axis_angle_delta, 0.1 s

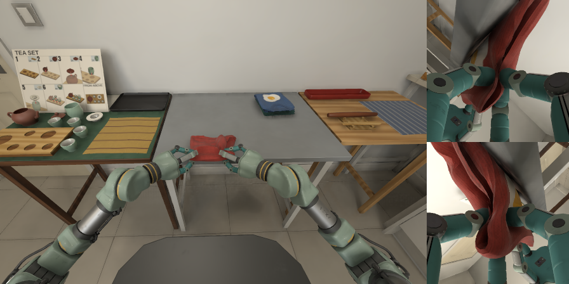R 539 -53 44, 69 68 -25, -73 63 -27, 8, tips 0 -13 143, 11 6 143, -9 4 142. L 540 57 44, 69 -68 -25, 73 63 27, 3, tips 0 9 142, 9 -5 143, -9 -2 142. Base. Camera 108 -2 486, 75 -2 -67, -3 -100 0

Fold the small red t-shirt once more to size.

right position: -0.1 -0.1 1.3; rotation: 0.03 1.00 0.00 6.1; gripper: 1.2; thumb: 0.0 2.0 -1.2; index: -2.7 -1.5 -2.0; middle: 2.5 -1.3 -1.9
left position: 0.0 0.1 1.3; rotation: 0.03 1.00 0.00 6.1; gripper: 1.6; thumb: 0.0 -1.9 -1.2; index: -2.6 1.5 -2.0; middle: 2.6 1.2 -2.0
base: 0.0 0.0 0.0
